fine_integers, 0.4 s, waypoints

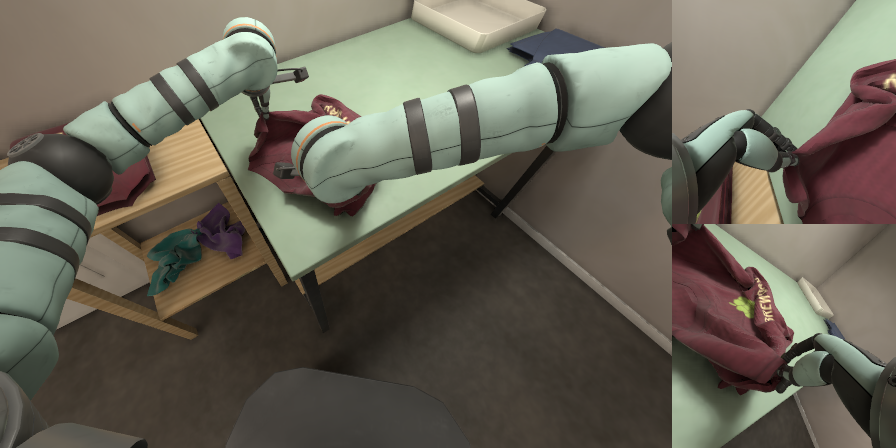R 497 38 98, 6 -2 -100, 96 -28 7, 0, tips 13 49 100, 18 58 105, 5 29 100. L 679 264 104, 6 4 -100, -82 -57 -8, 0, tips 13 -31 105, 18 -42 105, 3 -41 106. Base. Camera 182 14 477, 52 11 -85, 15 -99 -3
49703,3773,9770,24680,18554,624,0,1323,4937,10040,1830,5817,10513,460,2908,9972,67901,26430,10439,-27284,14179,-556,0,1256,-3090,10548,1807,-4173,10533,323,-4149,10594,0,0,0

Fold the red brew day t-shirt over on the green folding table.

49145,3447,13255,24650,18567,636,0,1653,6835,8779,1671,3906,9878,445,2764,9872,69305,28337,13743,-26549,14672,-850,0,1765,-6643,8583,1505,-1947,9266,444,-2909,9874,-2,8,2
